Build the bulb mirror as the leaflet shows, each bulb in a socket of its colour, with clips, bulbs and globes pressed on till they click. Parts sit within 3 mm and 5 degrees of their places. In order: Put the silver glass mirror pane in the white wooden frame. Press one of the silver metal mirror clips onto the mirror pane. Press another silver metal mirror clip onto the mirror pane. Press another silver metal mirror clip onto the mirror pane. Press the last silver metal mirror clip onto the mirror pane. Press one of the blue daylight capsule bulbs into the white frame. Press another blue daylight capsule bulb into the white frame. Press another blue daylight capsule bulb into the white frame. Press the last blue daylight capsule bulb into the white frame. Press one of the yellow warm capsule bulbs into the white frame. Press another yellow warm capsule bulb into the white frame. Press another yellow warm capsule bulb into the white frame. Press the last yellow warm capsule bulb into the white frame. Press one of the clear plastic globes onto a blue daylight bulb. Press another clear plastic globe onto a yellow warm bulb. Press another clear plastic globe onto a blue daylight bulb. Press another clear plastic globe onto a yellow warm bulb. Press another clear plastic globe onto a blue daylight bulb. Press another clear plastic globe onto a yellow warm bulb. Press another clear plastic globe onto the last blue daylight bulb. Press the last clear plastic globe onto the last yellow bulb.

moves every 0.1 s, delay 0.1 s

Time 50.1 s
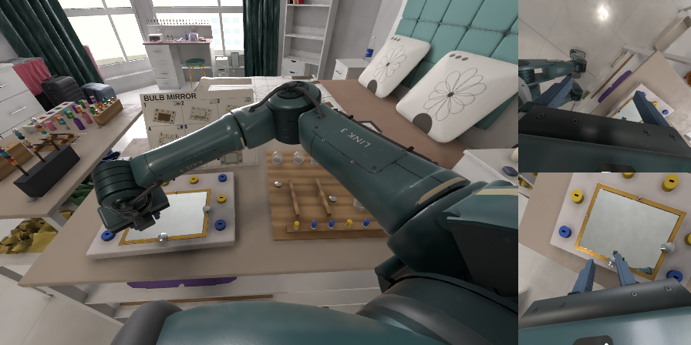C542 R432606323473591532577500564036e515538329 L397565258500600500450500587110e373529189 E474542

B509527490
B510529489
B511532487
B512535486
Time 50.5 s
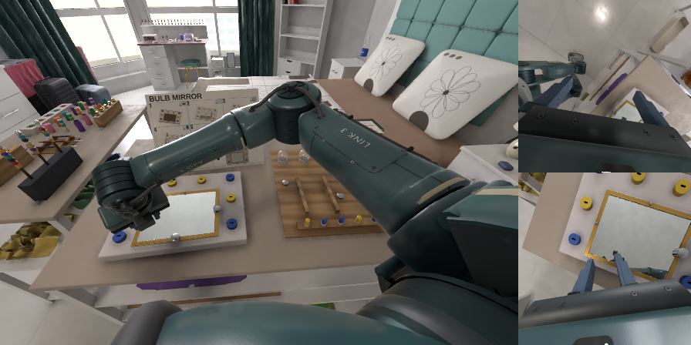C542 R432606323473591532577500564036e516538330 L397566258500600500450500587110e374529188 E474542

B512537486
B513538486
B513539485
B513539484
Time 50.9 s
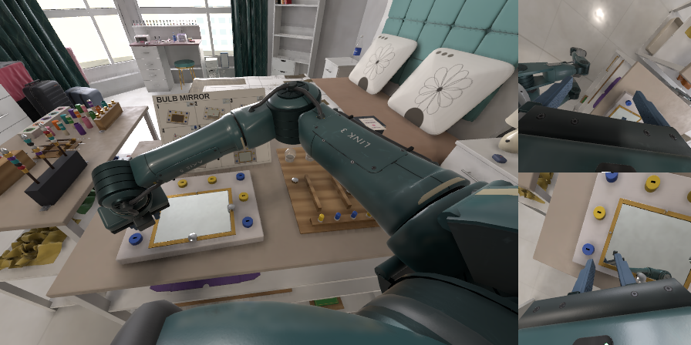C542 R432606323473591532577500564036e516538330 L397566258500600500450500587110e375529188 E474542

B513539485
B513539485
B513538485
B512537485
